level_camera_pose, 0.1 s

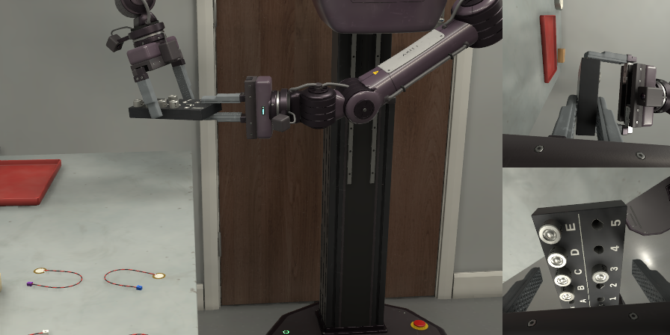R -153 368 1453, 31 94 -13, 43 -2 90, 110. L -83 372 1436, -100 3 9, -3 -100 0, 21. Camera 533, 0 32 95, 100 1 0
R462592613531594487543498590110 L479593609400503509497400500021

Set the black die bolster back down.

R462592613531594487543498590070 L479592609400501509499400500000
